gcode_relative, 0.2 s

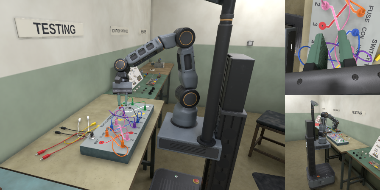R 355 226 200, -18 46 -87, 93 38 1, 21. Base. Camera 35 958 532, 27 -90 -34, -96 -29 2

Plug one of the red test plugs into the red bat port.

G91 G1 X-8.0 Y8.6 Z-4.6 A-0.1 B0.0 C-8.7 S20.9
